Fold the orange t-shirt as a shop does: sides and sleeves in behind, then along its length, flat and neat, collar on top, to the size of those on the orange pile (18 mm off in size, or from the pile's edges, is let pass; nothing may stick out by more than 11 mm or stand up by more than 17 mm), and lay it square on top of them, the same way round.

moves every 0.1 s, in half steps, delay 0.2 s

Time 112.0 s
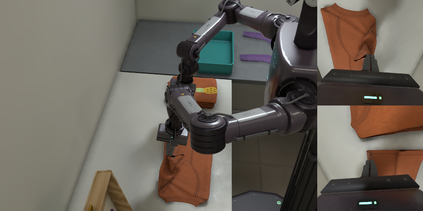C541 R517793583478597503596523486002e575704636 L507784504486599502402486514002e532688436

R520506495504500516500 L531516494501500511500
R518506495502500515500 L531518494501500511500
R520510495502500515500 L531522494501500511500
R518510496502500515500 L528520495504500509500
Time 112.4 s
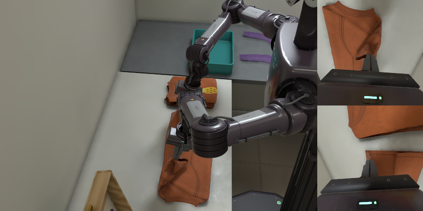C541 R521795582467594506593534486002e580705638 L514788503478597503403478513002e533689434

R515512498502500515500 L524518494504500509500
R514512495502500515500 L521518493501500511500
R516514496503500513500 L521520493501500511500
R514514495503500513500 L522520496501500511500
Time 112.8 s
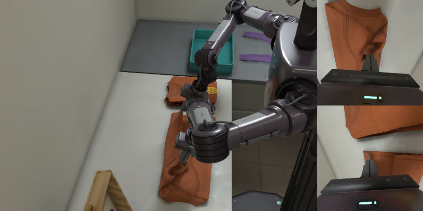C541 R524798581456590507589544487002e585707641 L520793502471595505405470513002e534693432

R516514496503498513500 L521520493501500511500
R513512497503500513500 L517520492501502511500
R511514497501500513500 L513518491503500511500
R507514498501500511500 L511518489504500509500
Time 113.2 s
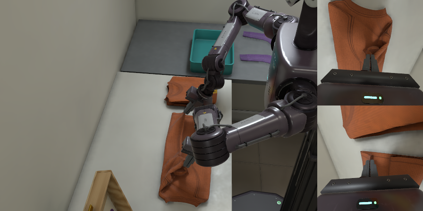C541 R527801581448585509584553488002e589710642 L524798501463593506408463513002e534696432

R507514498501500511500 L509518488502500509500e503508497
R509516496501500511500 L509518490502500509500
R509514498501500511500 L510516492502500509500
R504506499 L508508494500500506500
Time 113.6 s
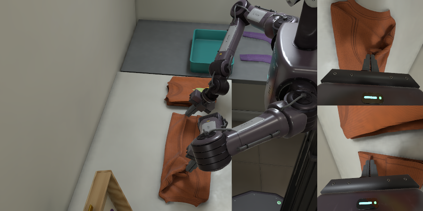C541 R528804580442581510580559488002e591711643 L526802499457590507411457512002e535699431

R502500501501500504500
hold
hold
hold
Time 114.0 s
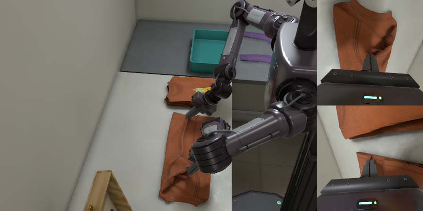C541 R530806581438578510577562489002e591711643 L527804498453588508413453512002e535701430

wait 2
L502500499
R502500499 L505500497499500502500
R504500499501500504500 L509500496501500504500e508514488
R504500499 L511500497501500504500e511520484
R502500499500500506500e499506498 L509500496501500504500e509516490
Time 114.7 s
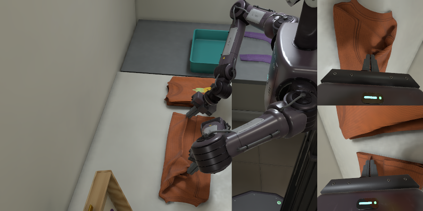C541 R529806581438578510577563489002e590711643 L527804497453588508413453512002e535701430

R502502499500500506500e501510498 L509500496500500506500e504510495
R504502501501500504500e501508498 L511500499500500506500
R504500499503500505500e499508498 L511502499501500504500
R504500499503500505500e499508498 L509502498501500504500
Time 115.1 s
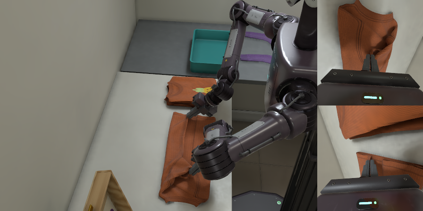C541 R530807580436576511575565489002e590711643 L529804497451587508414450512002e537705428

R504500499501500504500
L502498499
hold
hold
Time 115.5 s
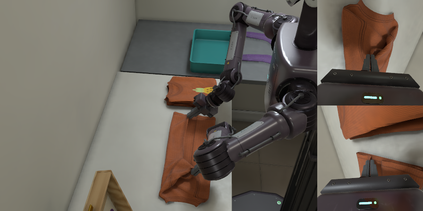C541 R530807581433573511573568490002e590713642 L530805497448585508416447511002e537706428

hold
R498496499500500500514 L500496500500500500514
R496492501e515502506 L498496501
R498494501e515508504 L498496499
R500498500e506504502 L500498500
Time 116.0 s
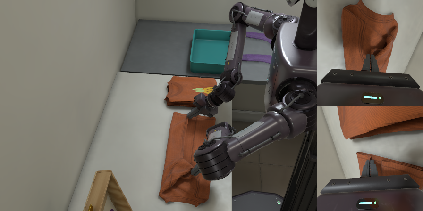C541 R530807581433573511573568490002e590713642 L530804497448585508416447512002e537705428

hold
R502498499
R511496497 L507496498
R518494496e510504503 L515492498
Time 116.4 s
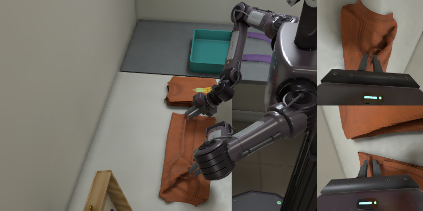C541 R529806581433573511573568490016e591713643 L530804497448585508416447512016e537705428

R521492498e515506504 L519492497
R521492498e514504504 L519494497
R522494496e510504503 L518494495
R521494493499500498505e512504503 L516492496500500500505
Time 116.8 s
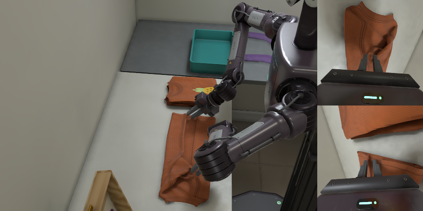C541 R532805581433573511573568490016e593714643 L532803497448585508416447511016e537706428

R514488494498500493500e530502510 L511488497501500496500
R507482496497500487500e546500515 L505482497500500492500
R506478500496500482507e542500512 L502478494499500489509
R509478505496500482500e526502505 L499478496496500491500e502496492
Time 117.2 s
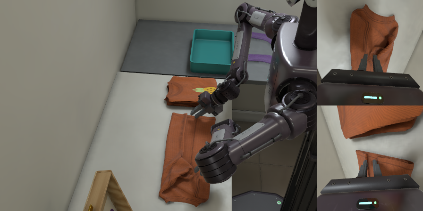C541 R535804579435575511574566489018e597714645 L535801496449585509415448511016e538707427

R509480505498498483500 L499480496496500491500e501496496
R507478504497498481505 L502478494499500489505
R507474504496500476500 L500474494499500487500
R509476505498502477500 L502476494497500487500
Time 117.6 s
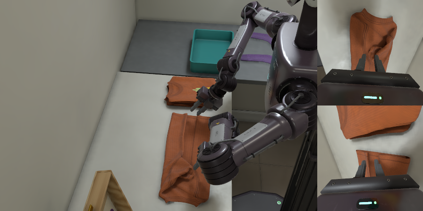C541 R536799580443582509581557488025e603715646 L535797495455589507412454512025e539705425

R507486504 L501484496
R504496501501500496500
hold
hold
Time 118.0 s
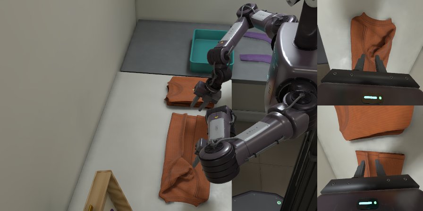C541 R537794581456590507589544486030e598715645 L535793494463593506408462513030e539701423

R507500498495512496500 L498500499496512499500
R511500497491524494503 L494502500491524495500
R511502497489528493500 L490502499491528495500
R511502497489528495500 L490502499491530495500
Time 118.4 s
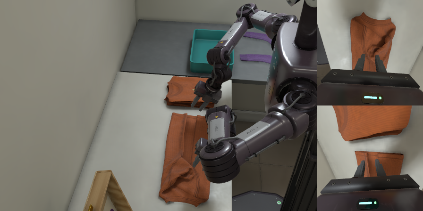C541 R538794581457590507589543485030e597716644 L535792494463593506408463514030e539701423

R513500497489528495500 L492500498491530495500
R515500498489528493500 L494500498491528495503
R513502497489528493500 L494500500491528495500
R511502497489530495503e488498497 L492502500491528495500e495488505
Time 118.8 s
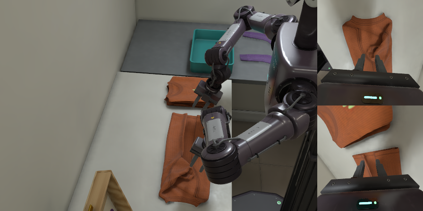C541 R541795580464593508585536461033e595717643 L532793494469595507414469539030e541700421

R513502497489530495500e486488498 L490502497491528495500
R513500497489528493500e487484503 L492500498490530497500
R513500497489528493500e490490499 L492500498490528497500
R513500497489528493500e493490502 L492502500491528495500
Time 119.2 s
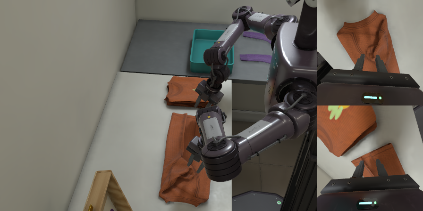C541 R543796580470595507575528440036e592717642 L530793494474596506423475559033e540697421

R513500497489528495500e499494502 L492502500489528495500
R513502497489526495503e502496501 L492500498491528495500
R511502497491524494500e494492500 L496500499493524496500
R509500498495522495500e486488498 L500502500494522498503
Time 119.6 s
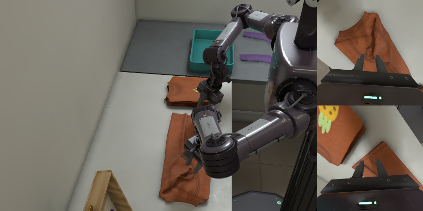C541 R546796580476597505561519423036e591714642 L528794494478597504438483576033e539696423

R509502496497522495500e480486497 L500504500496524499500
R511502497495526495504e483486495 L501504498497526497500
R513502497496532493500e480484497 L501504498495530496500
R514504495494534492500e481484495 L500504500495534496500
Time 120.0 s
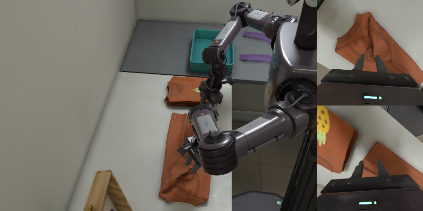C541 R548797579481598504547513413039e589712642 L527795494481598503453488587033e538695424

R513504497494534492500e483482495 L500506500495536496500
R515504498494536492500e486484496 L502506501493536494500
R516504496494536492503 L500504500493534496500
R515504498494534490500 L500504500495534496500
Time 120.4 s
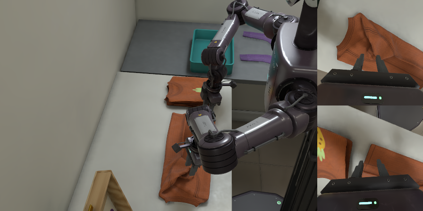C541 R550798579488599504524506403040e586708641 L527796494485599504476493597036e538694425

R513502497496532493500 L500504500495532496500
R511502497495530495500 L500504500495528496500
R511502497495524495500 L501504498497524497500
R509502498497518495500 L502502499497520497500
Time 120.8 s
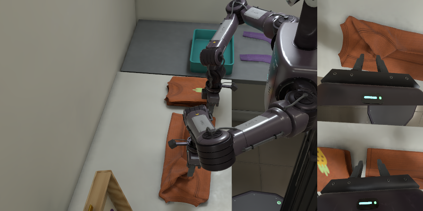C541 R553798578495600502497502400043e585708641 L526797494489599502502498600036e537694427

R504500499499510498500
R502500499
L500500500500500500500
R502498499500500500500
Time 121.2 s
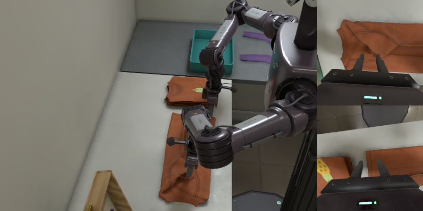C541 R554799578498600500484500401043e586709641 L526798494492600501516500599036e536693428

hold
L502500499500500500497
L504510499499500496500
L507520498498500491500
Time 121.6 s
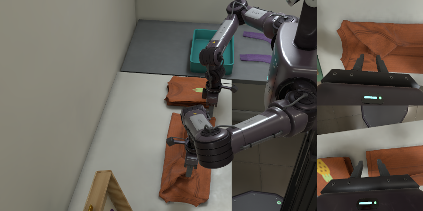C541 R554799578499600500483500401043e586709641 L526798494492600501516500599036e536693428

L507526498499500489500
L505526497499500489496
L505520497
L502516499
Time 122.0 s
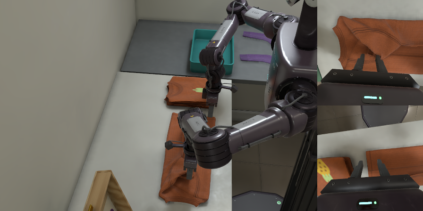C541 R554799578499600500483500401043e586709641 L527803494498600500516500599030e535695430

L502514499
L502514499
L502514499
L501512498
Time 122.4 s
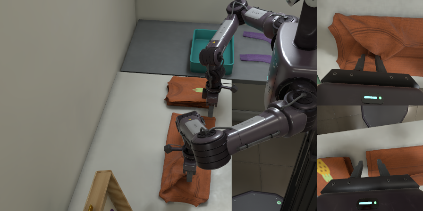C541 R554799578499600500483500401043e586709641 L527807493500600500516500599030e534698431

L501508498
hold
hold
L502498501500500500494
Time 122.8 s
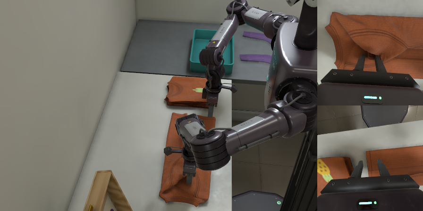C541 R554799578499600500483500401043e586709641 L527809493500600500516500599030e534699432

hold
hold
hold
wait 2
L502500499500500500494
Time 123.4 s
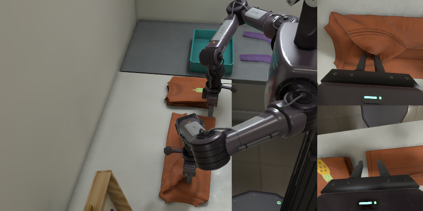C541 R554799578499600500483500401043e586709641 L527809494500600500516500599024e534699432

hold
hold
hold
L502498499500500500493
hold
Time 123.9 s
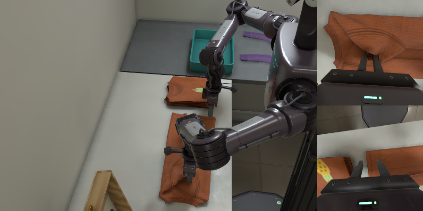C541 R554799578499600500483500401043e586709641 L527809494500600500516500599018e534699432

hold
L501500498
L501500498500500500495
L502500499500500500495
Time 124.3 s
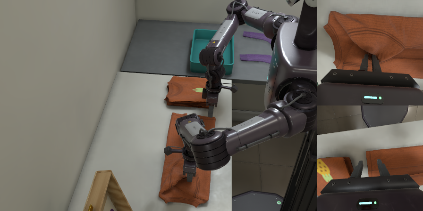C541 R554799578499600500483500401043e586709641 L527809494500600500516500599011e534699432

hold
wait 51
L502492499501500504500
L505488497500500506500
L507486496500500506500
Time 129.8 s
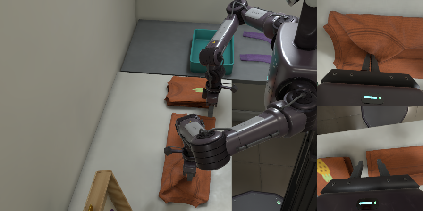C541 R554799578499600500483500401043e586709641 L527809494500600500516500599003e534699432

L509486496502500507500
L511492497502500507500e502490492
L514498495502500509500
L513500497502500509500
